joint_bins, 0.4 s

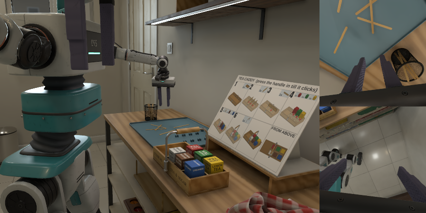R joints 164 75 -124 117 124 -115 45, 288 -359 416, 0 0 -100, 0 -100 0, 128. L joints 96 100 -106 94 74 -77 -100, 317 663 130, 3 25 -97, -99 12 0, 36. Torso joints 400. Base. Camera 454 -798 432, -11 97 -21, 99 11 1

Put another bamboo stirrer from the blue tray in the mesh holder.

128 128 128 128 128 128 128 255 115 117 100 101 181 162 91 71 128 128 128 128
